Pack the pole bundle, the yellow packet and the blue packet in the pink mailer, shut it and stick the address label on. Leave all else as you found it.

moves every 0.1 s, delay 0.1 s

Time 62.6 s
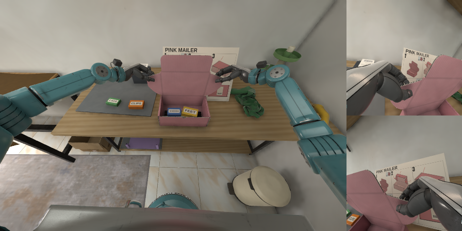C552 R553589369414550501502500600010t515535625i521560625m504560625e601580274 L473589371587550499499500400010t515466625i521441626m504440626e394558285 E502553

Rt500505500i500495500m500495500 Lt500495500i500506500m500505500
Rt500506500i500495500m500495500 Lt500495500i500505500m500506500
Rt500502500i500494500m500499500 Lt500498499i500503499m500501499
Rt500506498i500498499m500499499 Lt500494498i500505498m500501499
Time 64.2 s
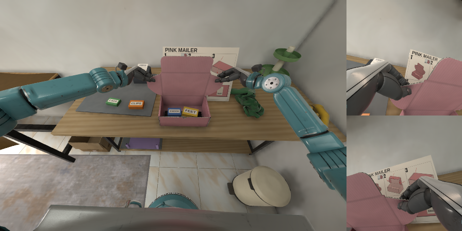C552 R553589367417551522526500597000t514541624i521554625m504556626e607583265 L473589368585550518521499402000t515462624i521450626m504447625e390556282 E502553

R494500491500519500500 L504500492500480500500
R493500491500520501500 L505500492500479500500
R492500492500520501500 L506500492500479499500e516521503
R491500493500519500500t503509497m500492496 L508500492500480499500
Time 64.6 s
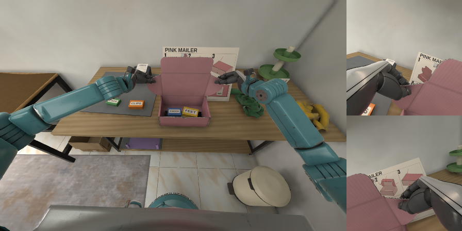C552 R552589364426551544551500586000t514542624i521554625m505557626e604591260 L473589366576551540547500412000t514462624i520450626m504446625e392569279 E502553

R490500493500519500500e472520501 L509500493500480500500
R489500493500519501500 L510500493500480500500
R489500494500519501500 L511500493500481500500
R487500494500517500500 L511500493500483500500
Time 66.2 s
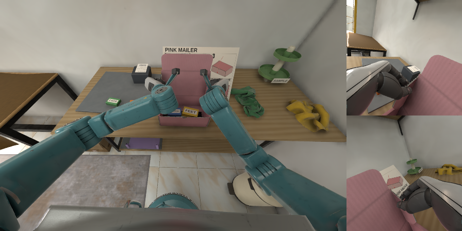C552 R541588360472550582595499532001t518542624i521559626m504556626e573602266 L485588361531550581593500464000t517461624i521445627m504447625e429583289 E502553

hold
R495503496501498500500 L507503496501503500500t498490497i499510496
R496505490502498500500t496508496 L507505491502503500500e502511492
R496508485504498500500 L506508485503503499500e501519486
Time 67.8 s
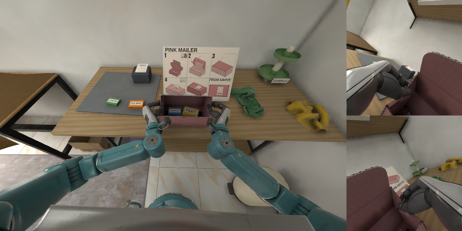C552 R543606340461527588589487543001t514540624i521557626m504555626e591608238 L483606342544527586587513452001t514463625i521446627m504448624e418603264 E502553

L501504501
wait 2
Lt501494498i500504499
Lt501500500i500499500
Lt500501500m500499500
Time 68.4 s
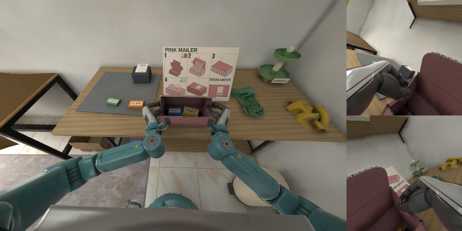C552 R543606340461527588589487544001t515539624i521557626m504554625e591608238 L483606342544527586587513452001t514463625i521446627m504448624e417603264 E502553

Lt500501500i500499500m500498500
Lt499501499i500498500m500497500
Lt500502499i500494501m500496500
Lt500505499i499490499m500493500
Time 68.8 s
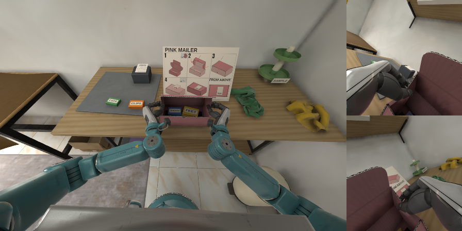C552 R543606340461527588589487544001t515539624i521557626m504554625e591608238 L483606342544527585586513451005t515466625i521445627m504446624e417603264 E502553

Rt501511497i500490497m500497499 Li500486499m500495501
Lt500501500i501491496
R499502501 Lt500498500i501499498m500499501
L498498496t500503500i501499500m500493500
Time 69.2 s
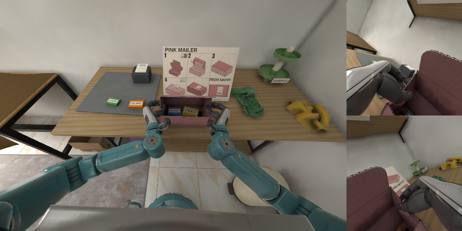C552 R543606340461527588589487544001t515539625i522557626m504554625e591608238 L483607342544528585586513451018t515470624i520434625m504440625e417603264 E502553

L495493488t500507500i500497501m500491500
L493489482500500501500
L494486480501500503500e490498497
L495484483501500508500
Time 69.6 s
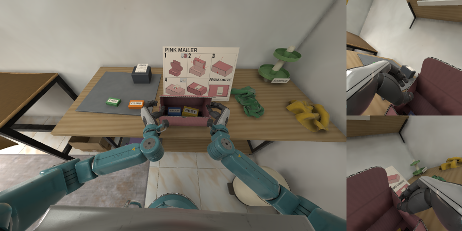C552 R543606340461528588589487544001t515539625i522557626m504554625e591608238 L482604337544528585586513451027t515475624i521432625m504432625e415603262 E502553

L496481487502501514500
L496481490502502518500
L497481492502502519500
L498480493502502518500e496491510
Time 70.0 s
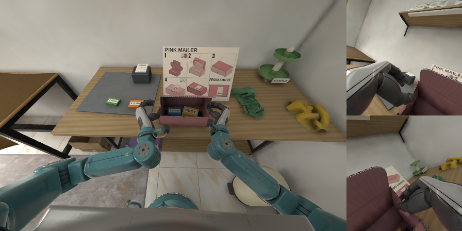C552 R543606340461528588589487544001t515539625i522557626m504554625e591608238 L480596331540534585581530450030t515476624i521431625m504431625e412601263 E502553

L499481493503502518500e496491512
L502482493503502519500e498491511
L505483493503504518500e500492511
L509483493503505517500e501492511
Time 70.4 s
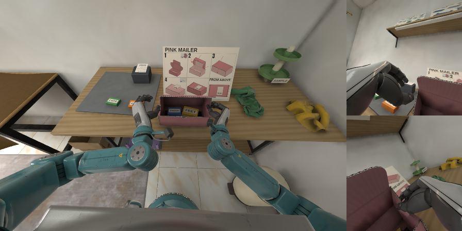C552 R543606340461528588589487544001t516539625i522557626m504554625e591608238 L479588328532541585568553449030t515476624i521431625m504431625e410598267 E502553

L512485494502506518500e503492512
L517485494502507517500e506492513
L520487495503508516500e507492514
L524488495503509516500e509491515
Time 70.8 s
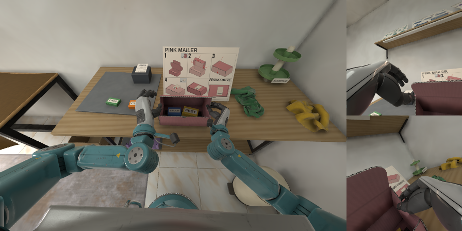C552 R543607340461528588589487544001t516539625i522557626m504554625e590608238 L484582325527546584547570446030t515476624i521431625m504431625e412594273 E502553

Rt501512496i498489496m500499499 L527489496502510516500e511491515
L528490496501511516500e512490516
L529490496501511515500e513489516
L528491496502511514500e513489515
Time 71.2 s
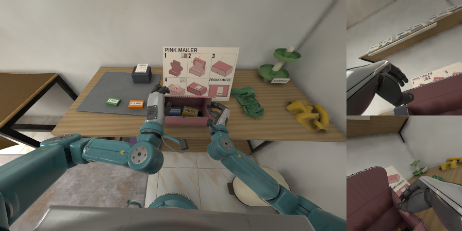C552 R543607340461528588589487544001t516539625i522557626m504554625e590609238 L495577323528550582521580444030t515476624i521431625m504431625e416590280 E502553

L524492497502509512500e511489513
L516495498501506508500
hold
L502499500
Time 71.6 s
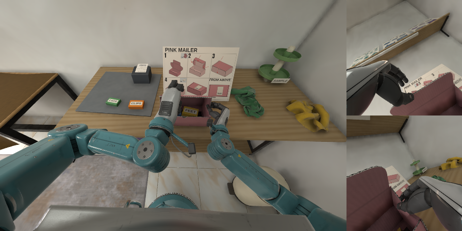C552 R543607340461528588589487544001t516539625i521557626m504554624e590608238 L505574321529553580499583444030t515476624i521431625m504431625e421586285 E502553

L500500500
L500500500
L500504502t501497500i500501500
L502509507501501500500t501491498i500505499m500502499
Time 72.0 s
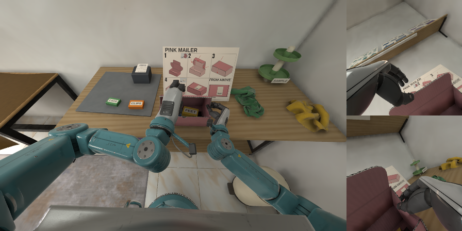C552 R543607340461528588589487544001t516540625i521557626m504554624e590609238 L506574321529553579499583445030t515476624i521431625m504431625e422586285 E502553

L503513512502500500500t501496500i500502500m500501500
L504515515502500500500t501492498i500505499m500503499
Rt499511496m500500501 L506514516t500499501i500503501m500503501
L505511515t499499501i500503501m500504501e501498502
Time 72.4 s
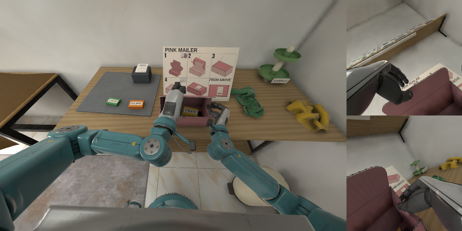C552 R543607340461528588589487544001t516539625i521557626m504554624e590608238 L507579327529552580498584446018t516468623i521436625m504433624e421587284 E502553

L504507511t499500501i500503500m500504500
Lt499500500i500502500
Lt501489497i500509498m500504499
Lt500499500i500501500m500502500
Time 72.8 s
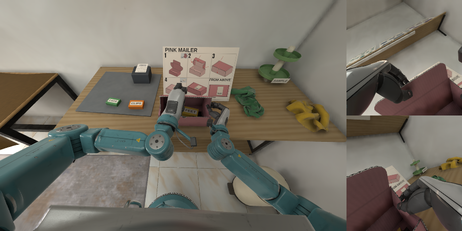C552 R543607340461528588589487544001t516539625i521557626m504554625e590608238 L509582330529552580498584446014t515468624i521439625m504437625e421587285 E502553

Lt500498500i500504500m500504500
Lt500505501i500503501m500504501
Lm500504500
Li500506500m500505500
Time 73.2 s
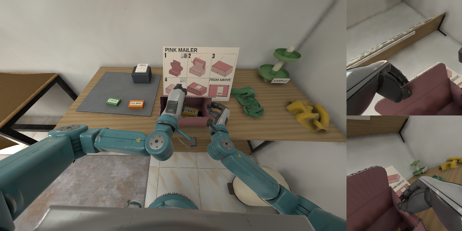C552 R543607340461528588589487544001t516539625i521557626m504554626e590608238 L509582330529552580498584446008t515466624i521444626m504442625e421587285 E502553

Lm500505500
Lm500505500
Lt500496499i500504498m500500499
Lt501484495i499511495m500503497
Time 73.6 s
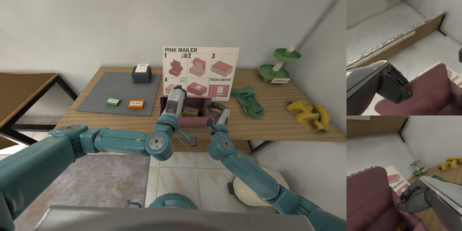C552 R543607340461528588589487544001t516539625i521557626m504554626e590608238 L509582330529552580498584446005t515468624i521449626m504448625e421587285 E502553

Lt503473489i498518491m500506496
Lt504467484i498522488m501509495
Lt504469485
Li497524487m501508496
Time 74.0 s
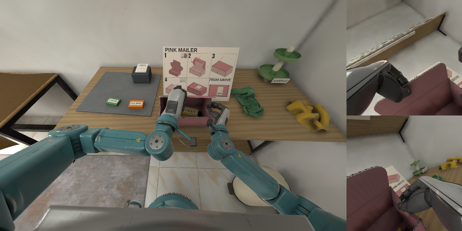C552 R543607340461528588589487544001t516539625i521557626m504554625e590608238 L509582330529552580498584446000t516462623i521451625m505450623e421587285 E502553

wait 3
Rt499505498i499494498
Rt499500500i500499500
Rt500499500i500501500m500501500
Rt500499500i500502500m500502500
Rt500498500i500502500m500503500
Rt500497500i500503500m500504500
Rt500495500i500505499m500505500
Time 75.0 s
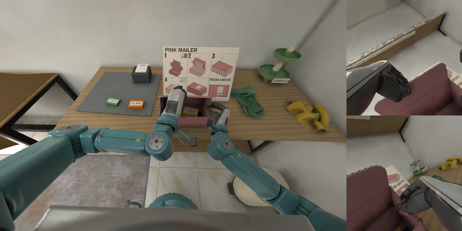C552 R543607340460528587589487544005t516537625i521559626m504556625e591608238 L509582330529552580498584446000t516463623i521451625m506450623e421587284 E502553

Ri500503499
Ri500500499
hold
R501498496i500499500m500501500
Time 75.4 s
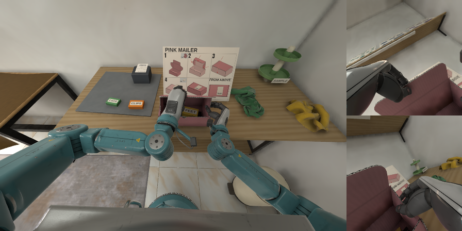C552 R543607340460528587589487545014t516533625i521563625m504561625e591608238 L509582330529552580498584446000t516463623i521451625m506450623e421587284 E502553

R503493488e508498495
R506490483499500500500t500495500i500504501m500505500e513495491
R509489482498499501500t499490500i500510500m500510500e516493489
R518488488495497502500t500485500i500515500m500515500e526486491
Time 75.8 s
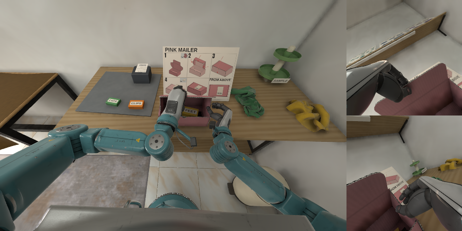C552 R544604336460529587588487545016t516531625i521562625m504562625e594607236 L509581330529552580498584446000t516463623i521451625m506450623e421587284 E502553

R529489498491493503500t500483500i500517500m500517500e540475498
R531489512488491504500t500482500i500517500m500517500e544467509
R524486524487490505500t500482500i500517500m500517500e536465521
R516484533486489506500i500512500m500512500e526466530
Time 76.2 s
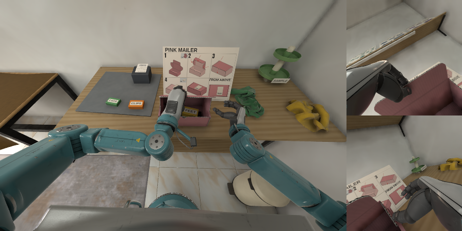C552 R554600335451537579585497553055t515512625i521582626m504582626e608598236 L509582330529552580498584446000t516463623i521451625m506450623e421587285 E502553

R511483538486489506500t500493499e517469535
R507484539486490506500e509472536
R502487537486490505500
R494492532486489505500t500499500
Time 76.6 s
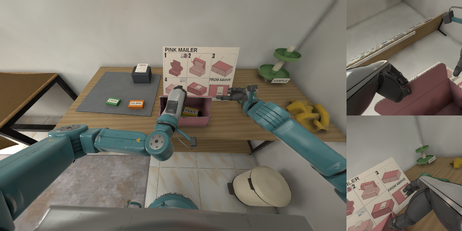C552 R559593350437546562575516565079t515500625i521594626m504594626e616584250 L509581330529552580498584446000t516463623i521451625m506450623e421587284 E502553

R486496528485489506500
R478501524485489506500
R471506519486490505500
R465509515487490505500
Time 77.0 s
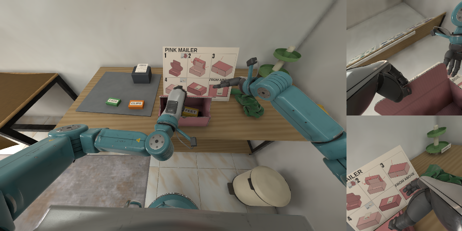C552 R553591361424551540561536570080t515499624i521594626m504594626e611578265 L509582330529552581498584446000t516462623i521451625m506450623e421587284 E502553

R461511513486489505500
R459513513486489505500
R459513513486490505500
R459513512486490505500
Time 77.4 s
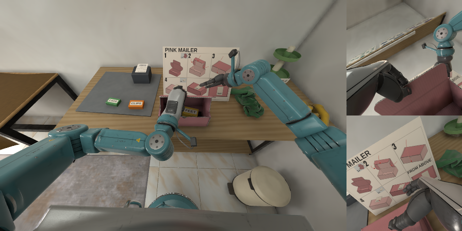C552 R536596366416551516547555569080t515499624i521594626m504594626e598577278 L509582330529552580498584446000t516462623i521451625m506450623e421587285 E502553

R459513512487490506500
R462513512488491505500
R468511510489492504500
R478508507492495502500
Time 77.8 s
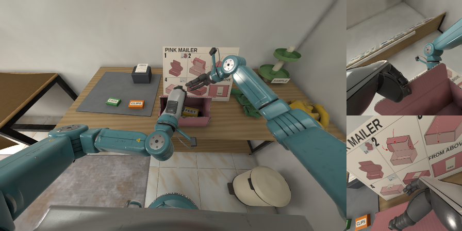C552 R518601370411545493531572563080t515499624i521594626m504594626e579573290 L509582330529552580498584446000t516462623i521451625m506450623e421587284 E502553

R490504503
R499501501500500500500
hold
hold
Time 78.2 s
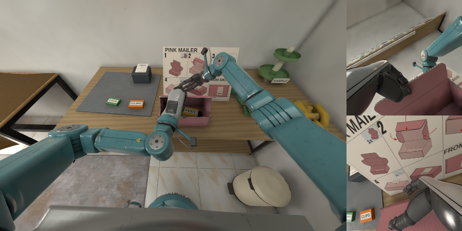C552 R512603372411542485526577559080t515499624i521594626m504594626e571569294 L509582330529552580498584446000t516462623i521451625m506450623e421587285 E502553

R497509498498501500500 L501499501509498500500
R494517496496501500500 L502498501517497500500
R494518493496500500500 L502499501519498499500e503503499
R498512492 L501499502518499499500t504470485m499509494
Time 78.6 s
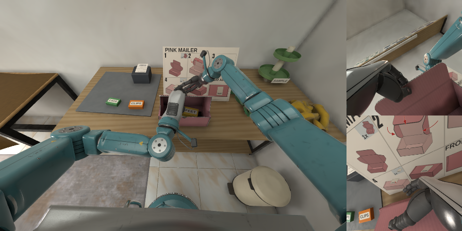C552 R511607371410541485527578556080t515499624i521594626m504594626e569570294 L509581331527541587499590457000t516462623i521451625m506450623e422588284 E502553

R500506494 L500500502517500500500
L500502501517500500500
R500500500 L500504501518500500500m501507496
L500506501518500500500
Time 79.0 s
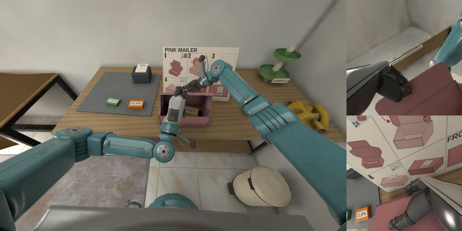C552 R511610369410541484526579555080t515499624i521594626m504594626e570572292 L509580332527518595500598481000t516463623i521450625m503451623e423589283 E502553

L500507501518500500500e508501502
L500508501518500500500e511501502
L500510501514500500500e510502500
L500512500508500500500
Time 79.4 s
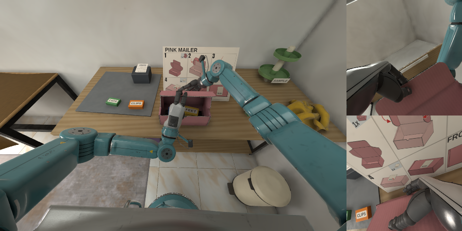C552 R511610369410541484526579555081t515499624i521594626m504596626e570572292 L509582332527493596500600507000t516463623i521450625m503451623e426590283 E502553

L500514500t503471486i497526485
Rm499497500 L500516501
Rm499496500 L500517503499499500500
L500517505498499500500
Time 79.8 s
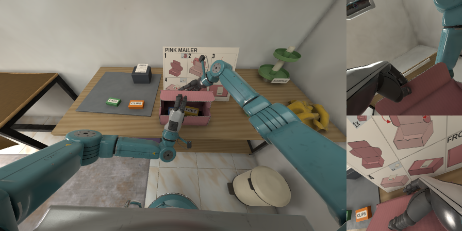C552 R511610369410541484526579556081t515499624i521594626m504597625e570572293 L509587331527486595500599514000t516461623i521450625m503450623e429592282 E502553

Rm499495500 L500516507495499500500
Rm499494499 L500515508492500500500
L500512507490500501500
R499501499501500500500m499493500 L501511505487499501500t503477491i498518491m502507497
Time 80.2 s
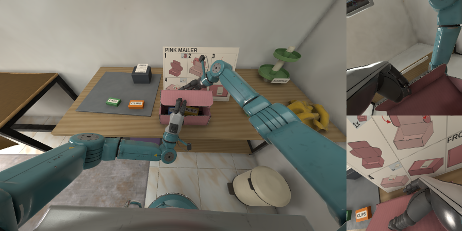C552 R511610369410541484526579556081t515499624i521594626m505597625e570572292 L510593332527491596501600509000t515463623i521452625m503449623e430594280 E502553

R499501498502500500500 L501511504484499501500t501491497i499505498m501503499
R500501497502500500500m498492500 L501512504482500501500t500499499i500498500m500501500e493500499
R499501497502500500500m498491500 L500513505481500501500t501500499i500498500m500501499e493499500
R499501497503500500500m498490500 L500514506481500501500t501498499i500498500m500502499
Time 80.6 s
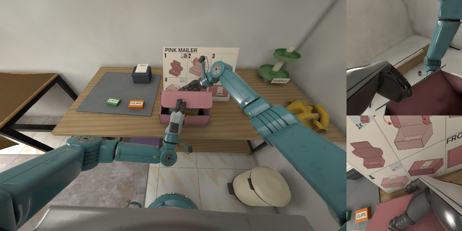C552 R511610369411542486527576559082t515499624i521594626m505598625e572574292 L510596333527508596501600491005t514468624i521450625m503445624e428595280 E502553

R499501497503499499500m498490500 L500513504481501500500t502496499i500498500m500503499
R499501497502499499500t500501500m498494501 L500512502481501500500t502497499i500493500m499501499
R499501497502499499500t499508501i500497501m499495501 L499511502481500500500t502501498i500485500m500495498
R499501497502499499500t500514501i500493501m500495501 L499509502482500500500t501505499i500484501m500490499
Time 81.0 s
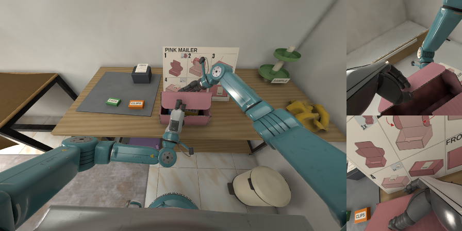C552 R511610368411544487527573563081t516499625i521594626m504596625e574576290 L510601333527532591500594467014t515473625i521447625m502440625e425595278 E502553

R499501498502499499500t500514500i499492500e505499499 L500507501483500500500m501489500e496497502
R499502498502499499500m500494500 L500506501484500500500t500502501m501491502e497496504
R499502498502498499500m500493500 L500506501485501501500t500499501m502493502
R500502498502498499500i500498499m499491499 L500506501487501501500m503496502
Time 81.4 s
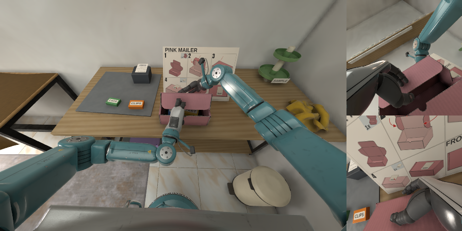C552 R511610367412546488527570566064t518512625i521586626m505596626e576576289 L510605333527552581500584446031t515477624i521431626m503430623e424594279 E502553

Rt497500500m499491500
Rt497498500i501500500m499492500 L501502501497500500500m501498502
Rt497497499i501502500m500494500 Lm500499503
Rt497497499i500503500
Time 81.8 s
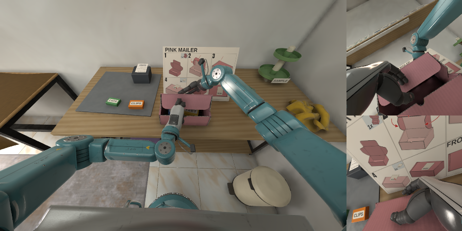C552 R511611367412547487526569568062t518512625i521584625m505593625e576576289 L510606333527561575499577437031t516476625i521431626m505428624e423594279 E502553

R499500499t497497500 Lm500500502
Rt497497500 Lm500500501
R501501499502500499500i500501500m499496500 L501506499499501500500
R502501500505499497500t498497500 L502512498m499499500
